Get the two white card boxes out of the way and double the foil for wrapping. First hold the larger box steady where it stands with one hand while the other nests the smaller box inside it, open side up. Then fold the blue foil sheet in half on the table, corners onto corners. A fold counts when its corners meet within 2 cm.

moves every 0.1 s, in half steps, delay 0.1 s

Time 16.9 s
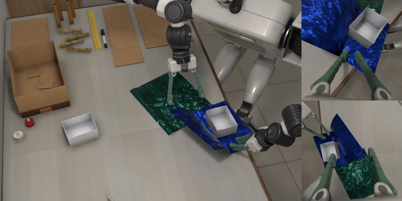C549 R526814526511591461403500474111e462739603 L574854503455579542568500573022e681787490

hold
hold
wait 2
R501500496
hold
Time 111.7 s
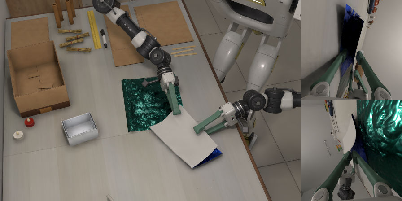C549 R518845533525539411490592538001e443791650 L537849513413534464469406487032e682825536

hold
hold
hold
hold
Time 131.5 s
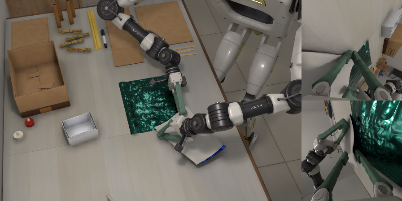C549 R524848535519539410492592538025e447798647 L500855515438571534438429535000e619788505

R483492541500500500504 L500502500
R478490552500498500500 L500486500
R474488552500496500512 L500468498
R474490541500492500500 L504450493
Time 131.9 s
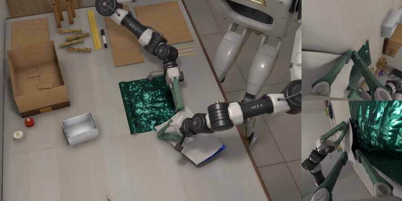C549 R521846542519539410492592539029e444796655 L500854515438571534438430535000e620788504

R477492530500488500500 L508442490
R486494515 L511446488
R495498505 L509458488
L506476491
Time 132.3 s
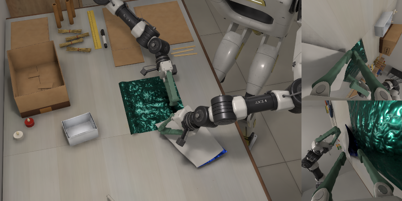C549 R516844549524539411490592538041e440789664 L502844514438571534438430535000e622783502

hold
hold
hold
R501500496498490500500 L515506495
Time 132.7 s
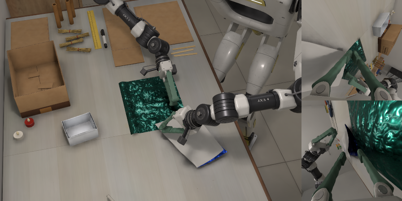C549 R516844549525539412490592538041e440789664 L503840512438571534438430535000e622781501

R502500492498480500500 L532514493
R503500488500470500500e484458488 L541520491
R505502489502466500500e484454482 L541520491
R502502490502462500500e486458479 L537518490
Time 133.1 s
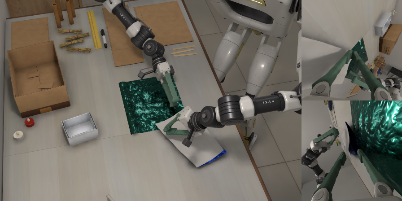C549 R517844548536538415485592535041e438784663 L508842511438571534438430535000e628783500

R502502490500462500500e492468474 L532516493
R500502490500462500500 L522512495
R502502490502462500500
R502502490502462500500
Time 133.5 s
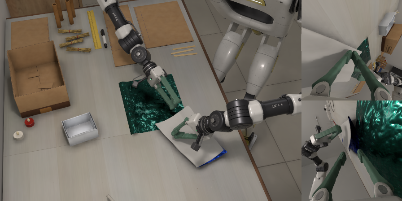C549 R517844546555539426477592531041e436777658 L515845509438571534438429535000e634785499

R503500488500462500500
R503500488500462500500
R505502489500462500500
R508502490500468500500
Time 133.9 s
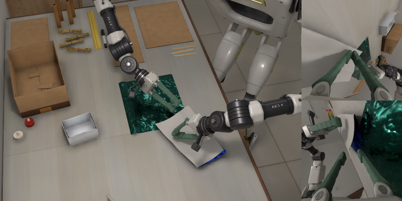C549 R517845543574539444469592523041e437774647 L515845509438571534438429535000e634785499

R515502487500476500500
R528502486502486500500
R536502484
R541500482e510502472
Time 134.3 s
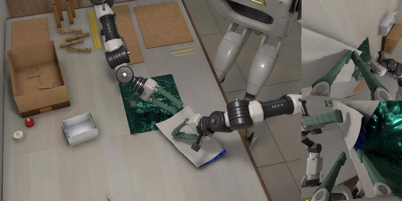C549 R521845541584538462465592516041e440773636 L515845509438571534438430535000e634785499

R541502482
R538502484
R534502485
R521500490
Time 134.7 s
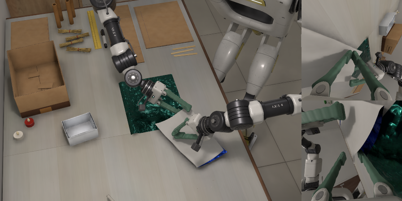C549 R529845537584539463465592516041e442774630 L515845509438571534438429535000e634785499

hold
hold
R498500500500500500487
hold
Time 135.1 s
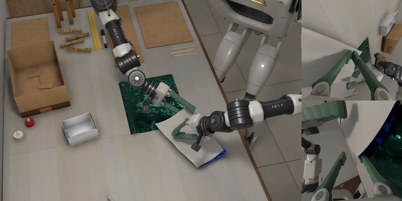C549 R532845536584539462465592516041e443775628 L515845509438571534438429535000e634785499

R500502500
hold
R500500500500500500485
R500500500
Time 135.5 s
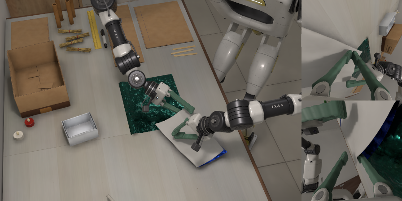C549 R532846536584539463465592517025e443775628 L515845509438571534438429535000e634785499

hold
hold
R500500500500500500488 L500502500
R500502500 L500512500
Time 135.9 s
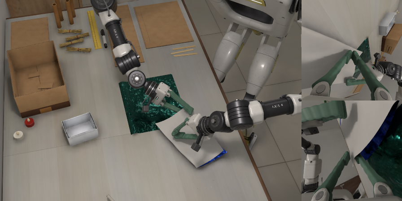C549 R532846536584539463465592516010e443775628 L515845509438571534438429535000e634785499

L500524500
L500530500
L500532500
L502532500
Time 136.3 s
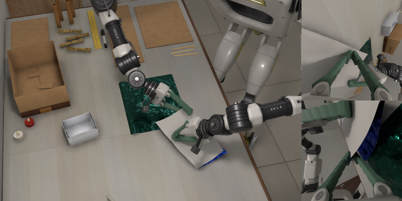C549 R532846536584539462465592516001e443775628 L515850509438571534438429535000e634787500

L502528500
L500516498
L500508498
hold
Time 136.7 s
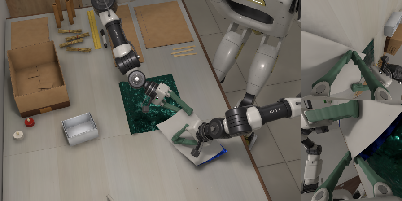C549 R532846535584539462465592517001e443775628 L515854509438571535438429535000e634789501

hold
hold
hold
hold
hold
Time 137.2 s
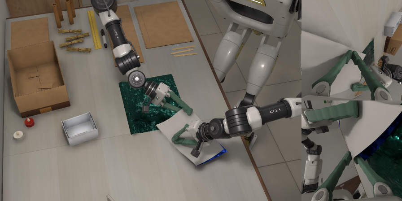C549 R532846535584539462465592517001e443775628 L515855509438571534438429535000e634789501

hold
hold
hold
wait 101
R500500502484494507500
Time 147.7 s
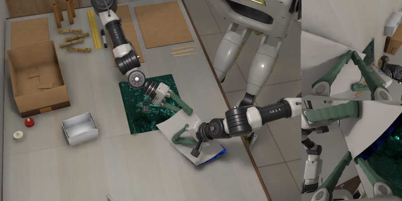C549 R532846535584539462465592517001e443775628 L515855509438571534438429535000e634789501

R498502500471488512500
R497504497468484515500
R497502497468484515500
R497502497466484515500
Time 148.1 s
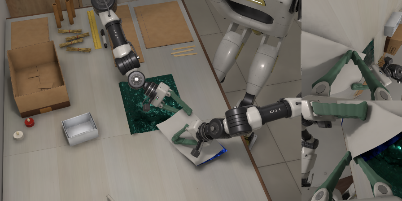C549 R532847535584539462456590496001e443774627 L515855509438571534438429535000e634789501

R497504497466484515500
R497502495466484515500e503488488
R495502495466484515500
R495502495466484515500
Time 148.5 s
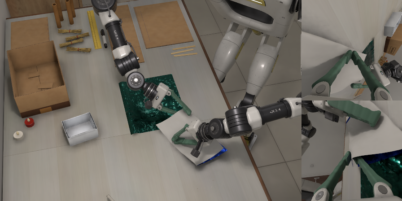C549 R531847535584539462449581472001e444772626 L515854509438571534438429535000e634789501

R495504495468486515500
R497502495468486515500
R497502493466484513500
R495502493466484513500
